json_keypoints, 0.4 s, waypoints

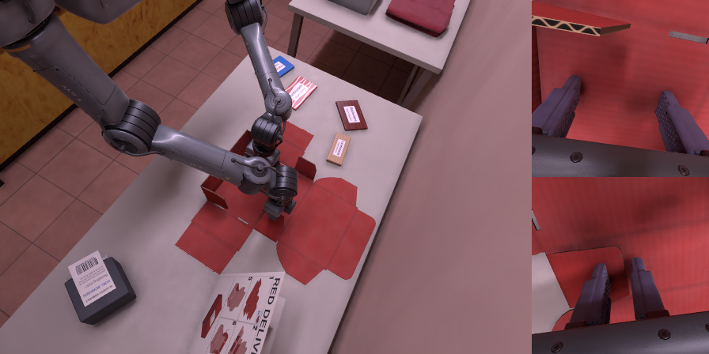R 468 -50 829, -1 5 -100, 1 100 5, 25. L 350 59 815, 0 0 -100, 100 -1 0, 81. Base. Camera 571 -433 1732, -18 45 -87, 85 51 9
{"right": {"points": [469.2, -56.2, 948.9, 468.4, -72.2, 827.9, 468.6, -27.1, 830.4]}, "left": {"points": [349.7, 59.1, 934.8, 400.0, 58.5, 814.8, 299.5, 59.8, 814.8]}, "base": [0.0, 0.0, 0.000]}

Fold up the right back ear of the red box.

{"right": {"points": [468.8, -56.2, 946.0, 468.2, -71.9, 824.9, 468.4, -26.9, 827.5]}, "left": {"points": [347.8, 60.3, 923.0, 397.7, 59.8, 803.1, 298.2, 61.2, 803.0]}}
